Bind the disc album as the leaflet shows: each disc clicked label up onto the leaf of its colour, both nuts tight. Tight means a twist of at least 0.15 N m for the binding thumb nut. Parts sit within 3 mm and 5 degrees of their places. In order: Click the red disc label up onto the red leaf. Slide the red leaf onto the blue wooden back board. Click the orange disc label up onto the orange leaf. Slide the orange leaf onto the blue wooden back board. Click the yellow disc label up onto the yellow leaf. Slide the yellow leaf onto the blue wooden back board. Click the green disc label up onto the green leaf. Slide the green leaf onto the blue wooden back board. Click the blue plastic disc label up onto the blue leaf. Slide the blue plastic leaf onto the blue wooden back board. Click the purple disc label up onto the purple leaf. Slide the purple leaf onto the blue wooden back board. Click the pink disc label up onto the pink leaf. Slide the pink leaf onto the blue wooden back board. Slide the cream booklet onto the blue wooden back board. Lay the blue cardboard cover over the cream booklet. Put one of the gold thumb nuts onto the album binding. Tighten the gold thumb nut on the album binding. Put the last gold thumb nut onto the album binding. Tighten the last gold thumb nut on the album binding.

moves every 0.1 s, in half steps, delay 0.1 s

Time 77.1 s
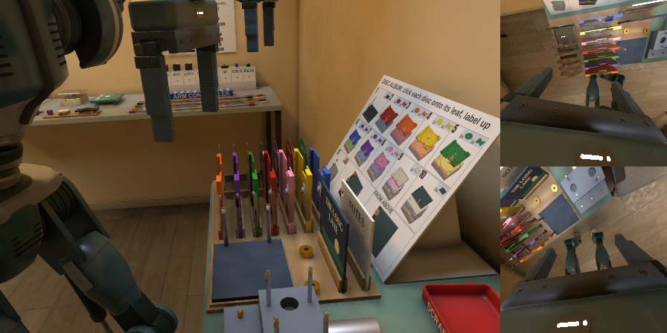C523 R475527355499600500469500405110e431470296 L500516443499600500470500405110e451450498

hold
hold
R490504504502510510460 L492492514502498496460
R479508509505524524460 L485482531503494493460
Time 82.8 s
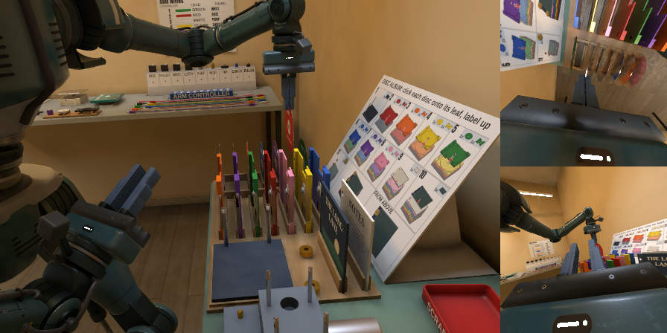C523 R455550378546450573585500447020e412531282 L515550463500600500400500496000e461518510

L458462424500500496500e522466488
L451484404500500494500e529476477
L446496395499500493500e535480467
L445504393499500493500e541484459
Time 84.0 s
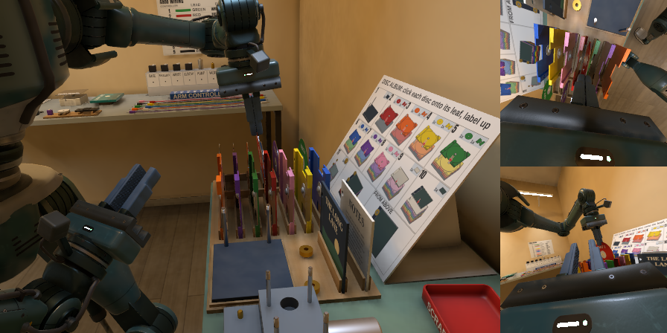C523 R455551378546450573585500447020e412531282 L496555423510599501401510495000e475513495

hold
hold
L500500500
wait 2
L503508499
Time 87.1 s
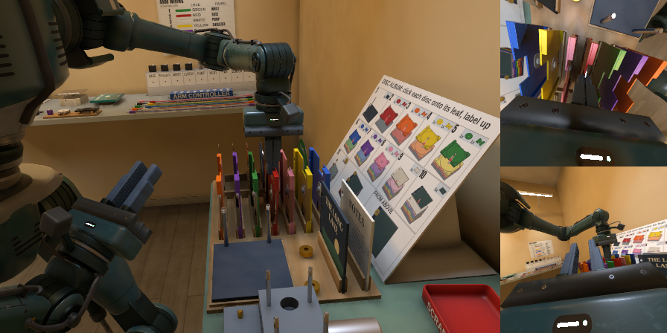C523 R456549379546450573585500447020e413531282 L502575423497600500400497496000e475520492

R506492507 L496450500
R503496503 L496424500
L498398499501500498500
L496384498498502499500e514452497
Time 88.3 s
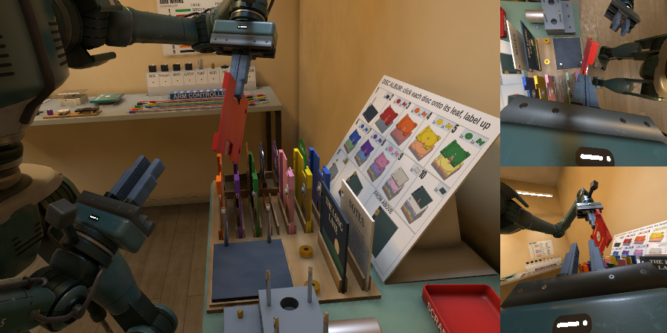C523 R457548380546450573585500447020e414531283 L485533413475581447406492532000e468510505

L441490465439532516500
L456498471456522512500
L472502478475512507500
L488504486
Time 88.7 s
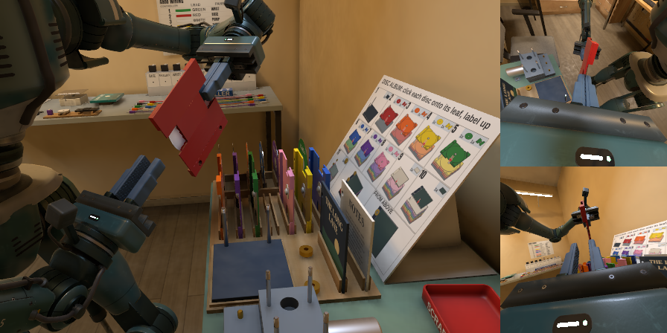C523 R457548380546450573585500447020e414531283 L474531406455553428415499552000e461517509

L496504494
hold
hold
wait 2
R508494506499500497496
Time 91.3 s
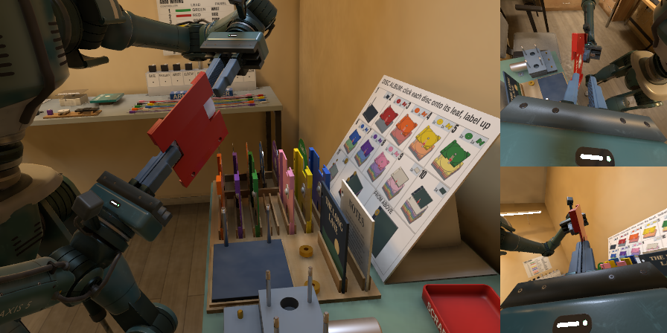C523 R465545383557447562580520444000e415537288 L476530408458555428413498550018e461515510

R531534476561518562500e477550525 L517522490532482491500
R530536475561518562500e477542523 L516522492530480491500
R529536477559516561500e479536519 L514522493530480491500
R528540479558516559500e483530519 L516522492532480491500
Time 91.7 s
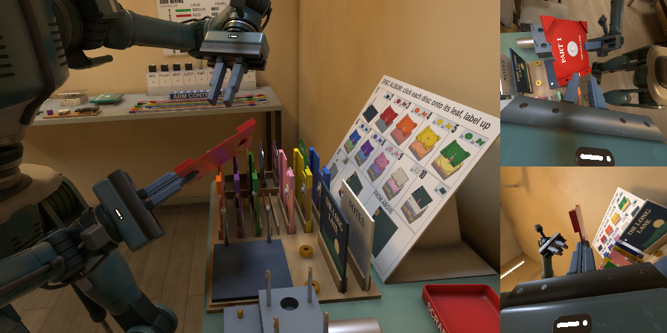C523 R472553377588462527546579460000e411547293 L480535406472575439406493535018e466514506

R525544482555516555500e488524519 L516522492532480491500
R522552489543512544500 L516522492532480491500
R520556498529508529500 L514522493532480491500
R517554501515504517500 L516522494532480491500
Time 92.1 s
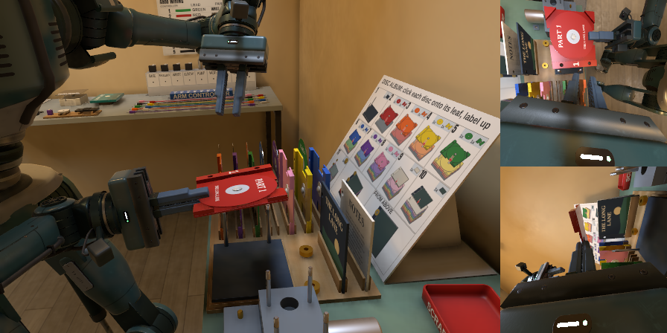C523 R478563373599493507507599493000e408553297 L484540405485588456402493519018e472512499

R512546503 L516520494529480493500
R505530504 L513518495529482493500
R501516503500500500500 L512516496527484492500
L508512497519488495500
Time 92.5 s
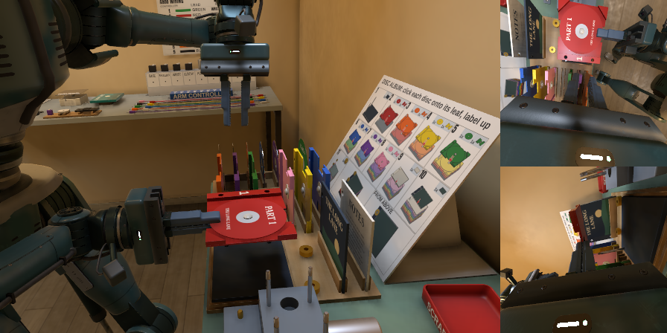C523 R480573374600500505500600500000e407556300 L487544403496597476400496503018e479511489

L505506498510492496500
L503504499505496498500
L501502498503498499500
hold
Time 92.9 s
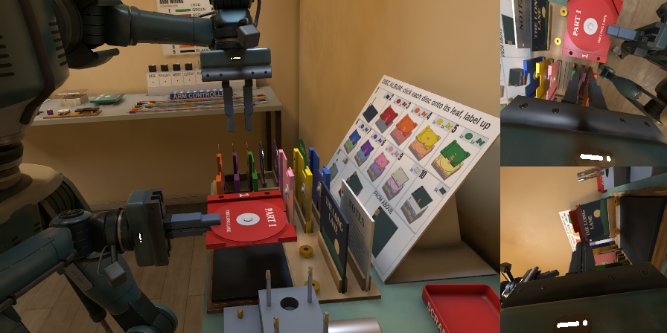C523 R480573374600500505500600500000e407556301 L488546403500599486400500496018e482510484

hold
hold
R499502502 L502502522502500501500
R498504504 L502508548504500502500
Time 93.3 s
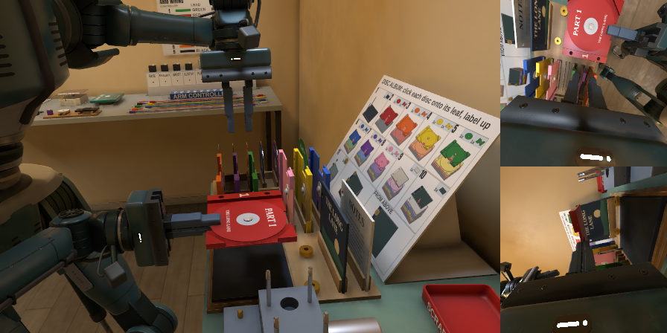C523 R480573374600500505500600500000e407556301 L488546403500599486400500496018e482510483

R499508508501502498500 L503514581506500500500
R499510513e508508516 L504518610507500499500e445488592
R499510513500502500500 L505520628509500499500e429480605
R501508509 L505522634509500499500
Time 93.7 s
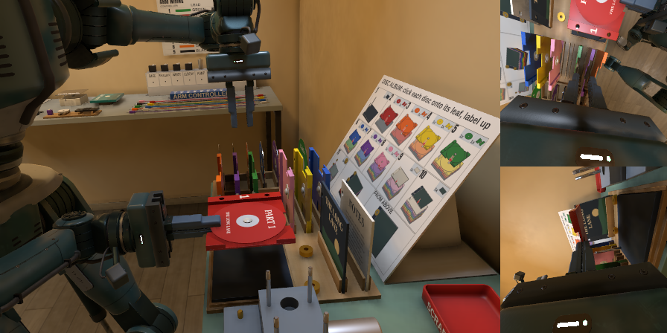C523 R480575375600500504500600500000e407557303 L489549419500599490400500496018e474509497

R500510504500502500500 L506522637509500499500
R499510502 L506524632511500500500
R500512500 L505536619510500502500
R500514500 L504548595508500501500
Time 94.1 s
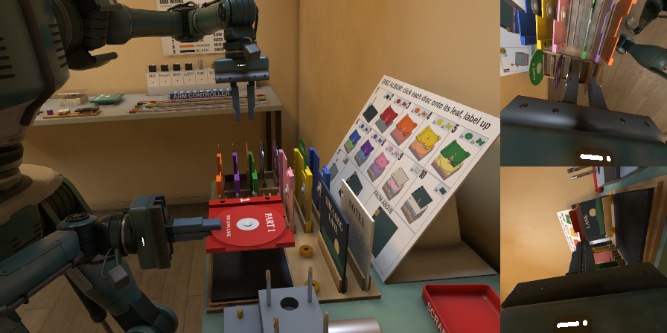C523 R480577377600500503500600500000e408559304 L490554448500600496400500496018e455505517

R500514500 L504558558
R500514500 L503558529
R501510498 L501542509
R500506500 L499520502
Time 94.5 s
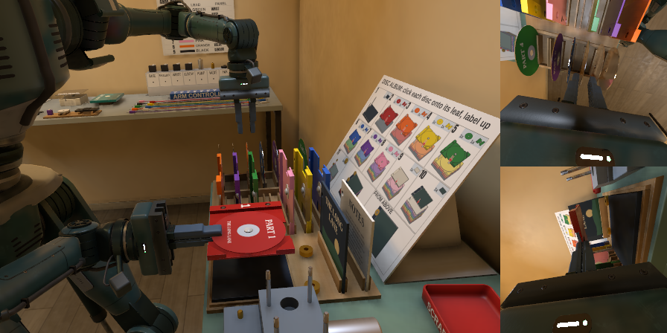C523 R480580377600500503500600500000e407560305 L490566463499600500400499496018e445503522

R500504500 L500508500
L501504498
hold
hold
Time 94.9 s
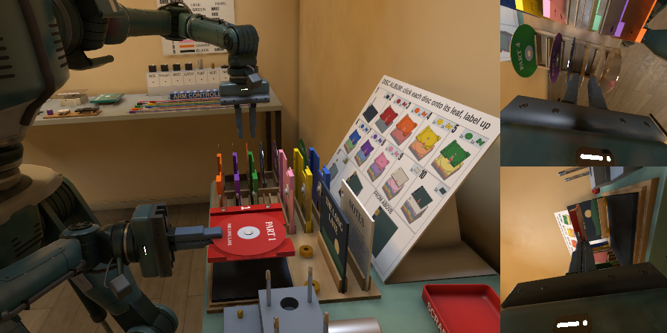C523 R480581377600500503500600500000e407560305 L490568463500600500400500496018e445503522

hold
L500508500500500500497
L500520500
L502532501
L502536501
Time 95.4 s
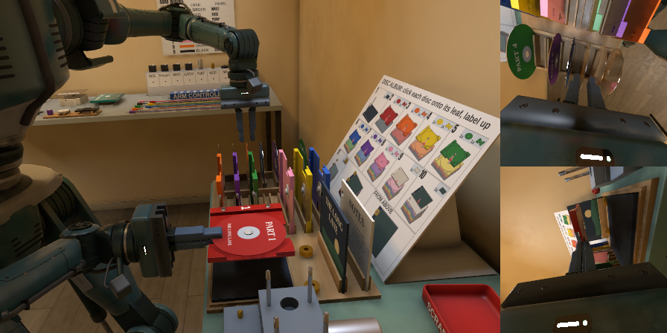C523 R480581377600500503500600500000e407560305 L490571463500600500400500496015e446503522

L500530500
L500520500500500500485
L500510500
hold
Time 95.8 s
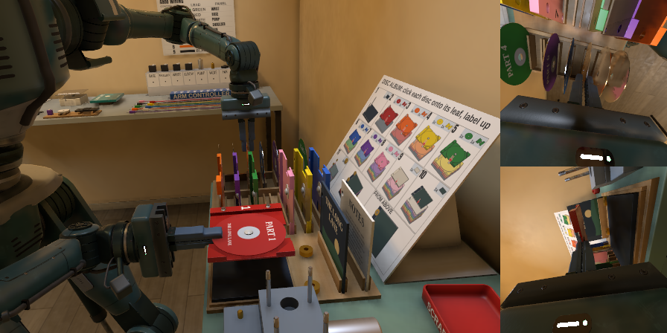C523 R480581377600500503500600500000e407560305 L490577463499600500400499496002e447505522

hold
R500502500 L500498500
R500508500 L500490500
R500518500 L500478500
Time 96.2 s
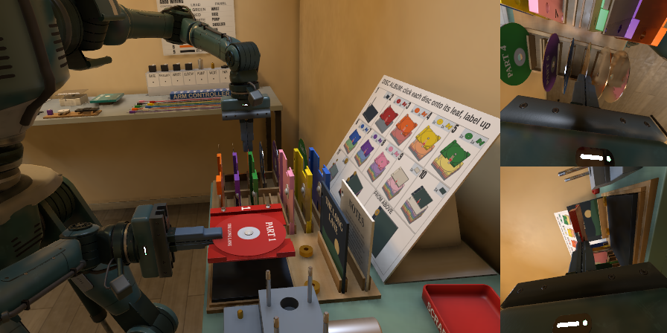C523 R480581376600500503500600500000e407560305 L490577463499600500400499496000e447505522

R500532500e501502509 L500456500
R499542502e501504513 L500434500
R499544502499500502500e498506514 L500410500
R500544500500500504500 L496396498
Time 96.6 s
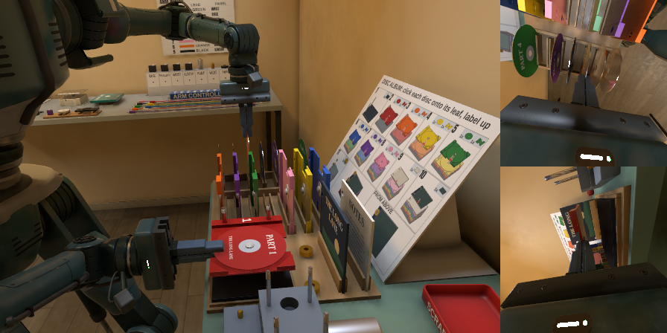C523 R480587377600500503500600500000e407561307 L491568463500600500400500496000e446503522

R500534500500500506500 L492396488
R500524500499500508500 L487406475501500498500
R502512501500500506500 L474434448502500496500
R502506501500500504514 L460462423502500496500
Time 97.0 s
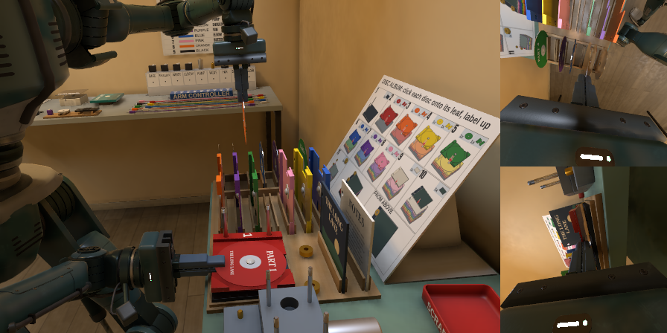C523 R480595377600505503495600499000e406562309 L489544459501600500400501495000e447500522

R500502500501500503507 L450484406500500496500e568510457
L446494395499500493500
L446502395500500494500
R496498498 L448508401500500494500
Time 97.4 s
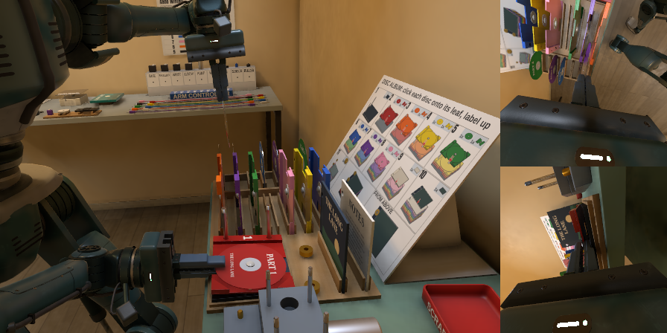C523 R480596377600506503494600500004e406562309 L479541441505600500400505496000e461503512

R487498499 L458526418500500496500
R477498499 L475546440499500497500
R470500500 L491558468
R470500500 L500560489498500499500
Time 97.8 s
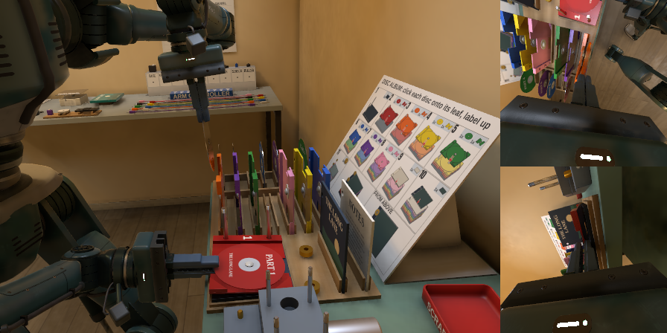C523 R478595376600506503494600500004e405562309 L471546423509600501401509496000e476508495

R477500499 L503544499
R487500499e500498496 L502522501
R494500500 L502508501
L500504500
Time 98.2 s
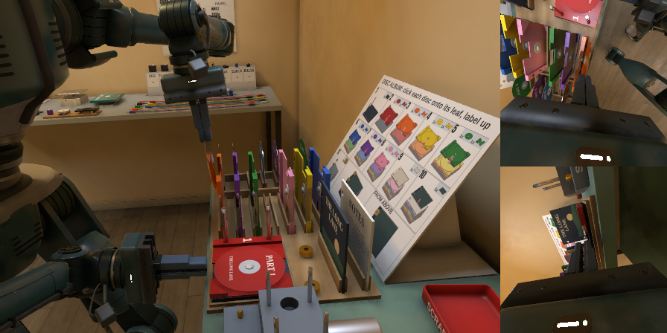C523 R473596376600506503494600500004e402563308 L471556422510600501401510496000e475513495

hold
hold
hold
L500508500
L503516499
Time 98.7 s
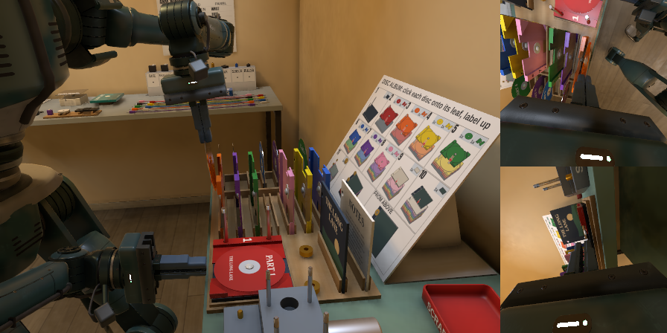C523 R472596376600506503494600500004e402562308 L471556422510600500401510496000e475513495

L504528500e497504503
L504540500
L506548500
L506554500
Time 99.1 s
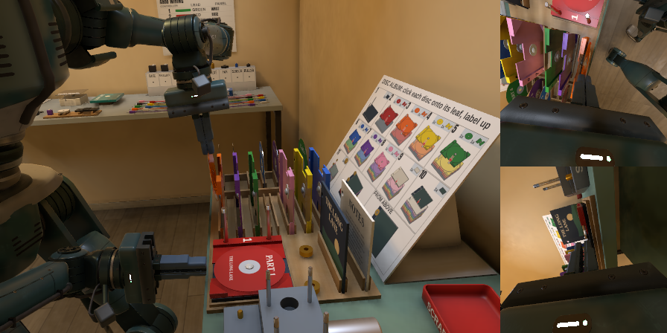C523 R472596376600506503494600500004e402563308 L472563422510600501401510496000e474514496

L506552500
L504548500
L506534500501500503500
L509522499500500506500
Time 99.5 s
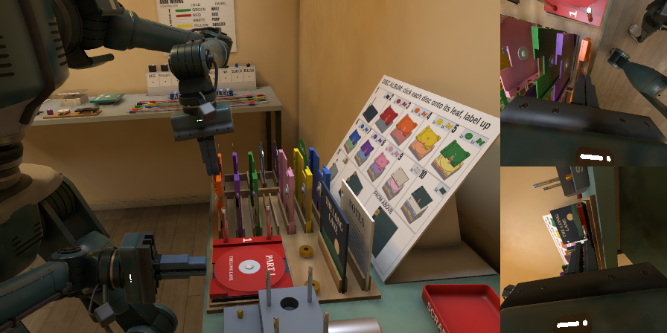C523 R472595376600506503494600500004e402563308 L473573422510600501401510496000e472519497

L509510499500500511500
L511502500499500513500
L513498501499500513500
L511498500499500508500
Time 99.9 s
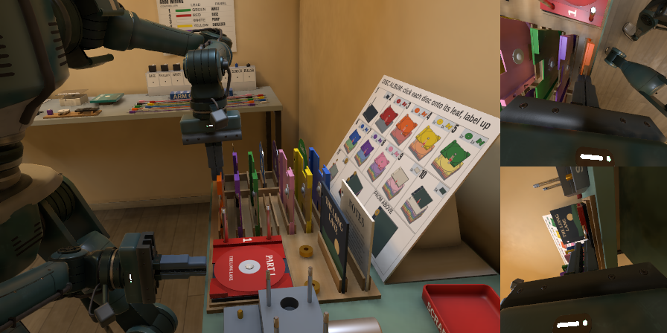C523 R472595376600506503494600500004e402563308 L475576422502600501400502496000e472520497

L511500500500500506500
L511500500
hold
L506500500500500500500
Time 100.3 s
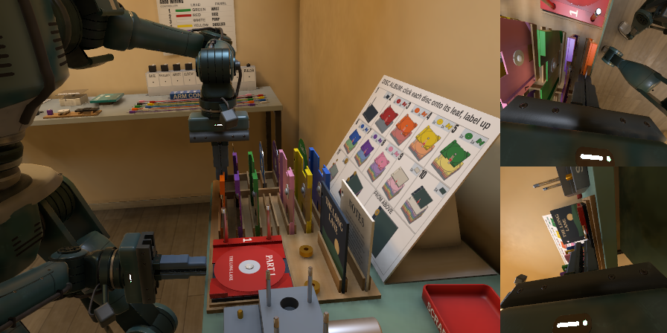C523 R472595376600506503494600500004e402563308 L477576422497600500400497496000e472519497

hold
hold
hold
R496490500 L502498501500500496500
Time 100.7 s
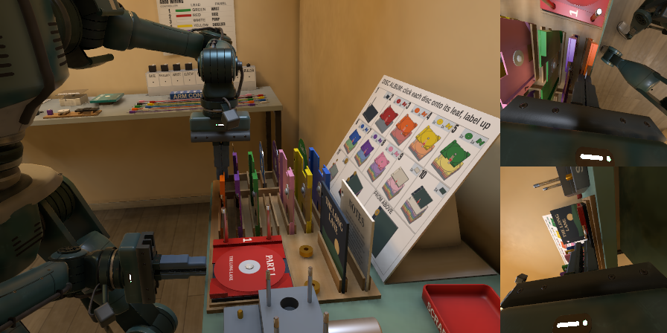C523 R472595376600506503494600500004e402563308 L477576422495600500400495496000e472519497

R489478500497500497500 L498496499
R484458498489496489500 L496488500500500494500
R480442496477492477516 L494476500500500494500
R480428496461488458500e513476473 L496450500
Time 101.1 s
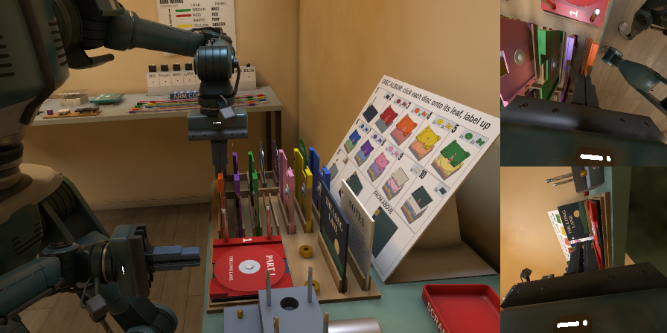C523 R470589376600501505499600494004e402562306 L476574422498600500400498496000e472519497

R479420498448482444500e524468469 L496424500502500496500
R479418498440480436500e525460461 L498400499501500498500
R476418501437478433500e525452456 L498384499
R475422503437478433500e526442452 L497384497493504501500
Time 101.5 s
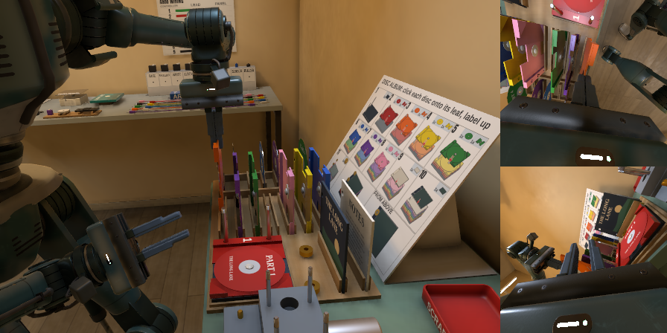C523 R465572376591466525541582460020e405555298 L476556422500600500400500495000e474513496

R473424502439478434500e525432450 L498396490482510506500
R473428502439480434500e523424449 L496424479465520511500
R474434505441480439500e520420452 L496454468446530516500
R483446510455484453500e515432463 L495474461431538519500
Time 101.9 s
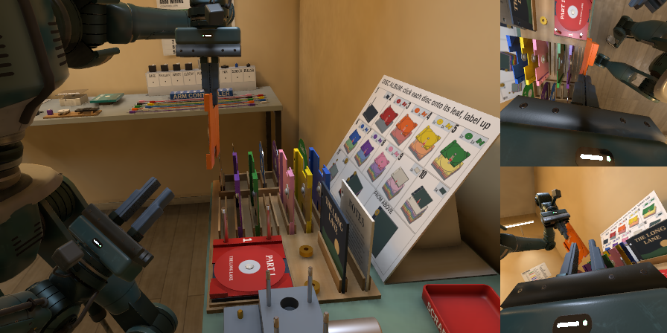C523 R460555376562447558577528443020e411541288 L475537418493598481400495507000e474506499

R493458512469488465500 L494480456423542520500
R500474511484494480500 L493482458421542519500
R505486509494498493500 L494484463425540519500
R504494506 L492490466442530515500
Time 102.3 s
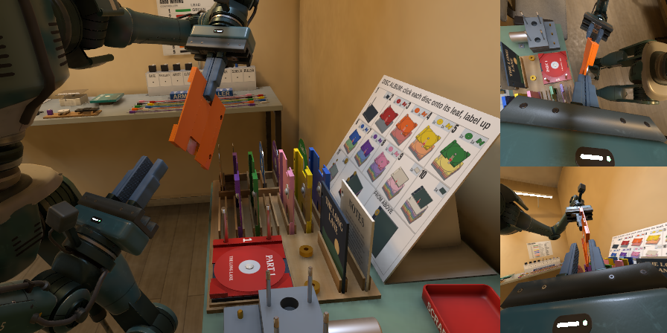C523 R458547379546449573584499446020e413530282 L474532410468571438409494540000e463511510

L491496470457522510500e499526493
L491500479478512506500
L494504489492504503500
L496504494
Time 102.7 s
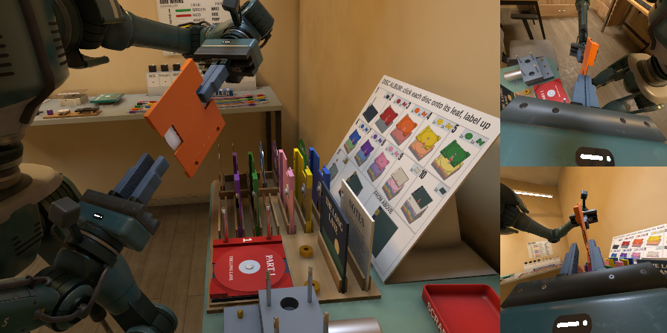C523 R459547379546449573584498446020e414530283 L472531404454550427415500553000e462517509

hold
L498500499
hold
hold
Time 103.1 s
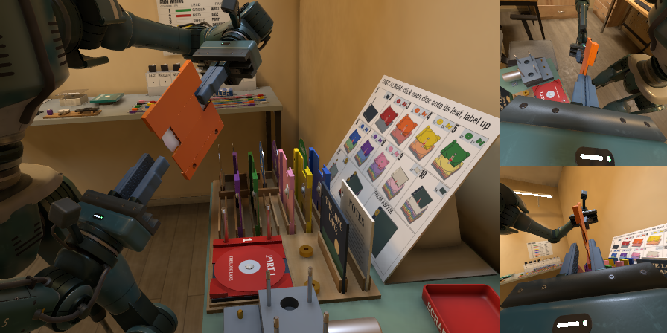C523 R459547379546449573584499446020e414530283 L472532403454550427415500553000e462517509

hold
R505494509500500500496
R510488517
R516480528
R521476533
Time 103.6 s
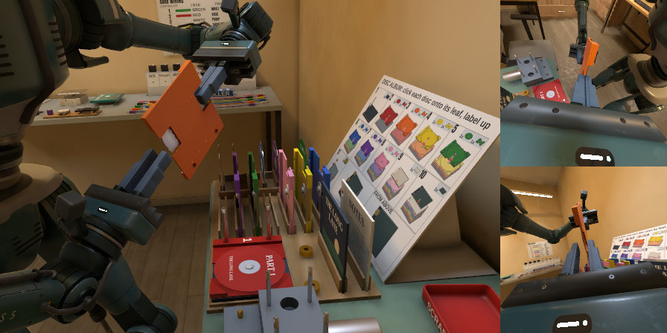C523 R460545382546449573584499446016e415530283 L472532403454550427415500553000e462517509

R517482527
R510488517502500501484
R505494509
hold
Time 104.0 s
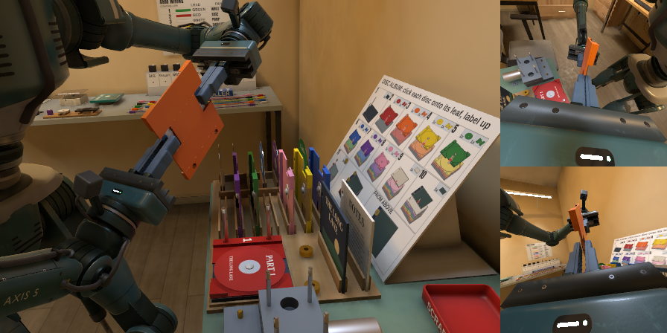C523 R463542387546449572584499446003e418531286 L472532403454550427415500553000e462517509

hold
L500500500500500500518
hold
hold
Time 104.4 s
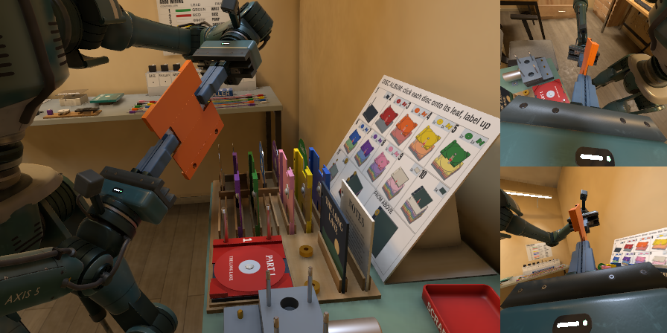C523 R464542387546449572584499446000e418531286 L472532404454550427415500553005e462517509

hold
hold
R500502496502500501500 L506496507
R498508490505500504500e500500500 L511490515
